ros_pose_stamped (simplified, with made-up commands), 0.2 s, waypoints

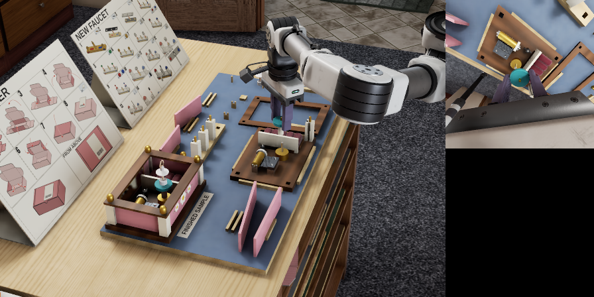R 578 106 126, 1 0 -100, 85 -53 1, 37. Base. Camera -72 1401 1060, 44 -69 -57, -86 -52 -2
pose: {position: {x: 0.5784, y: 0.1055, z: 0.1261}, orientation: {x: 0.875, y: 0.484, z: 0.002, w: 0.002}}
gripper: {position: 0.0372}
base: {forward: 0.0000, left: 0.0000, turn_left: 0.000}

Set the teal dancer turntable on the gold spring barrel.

pose: {position: {x: 0.5703, y: 0.1113, z: 0.1177}, orientation: {x: 0.869, y: 0.496, z: 0.002, w: -0.001}}
gripper: {position: 0.0328}
